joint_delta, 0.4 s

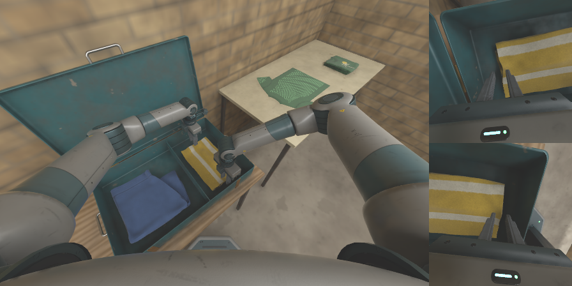R joints 74 18 -119 104 -114 63 -31, 460 -56 52, -3 -2 -100, -80 -60 4, 30. L joints 59 16 -78 61 63 -77 -9, 692 121 51, 0 0 -100, -80 -60 0, 30. Torso joints 874. Base. Head 0 54. Camera 131 0 810, 59 0 -81, 0 -100 0

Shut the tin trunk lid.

R534515515555508523524501 L524522502567514459536500 T501 B500500500
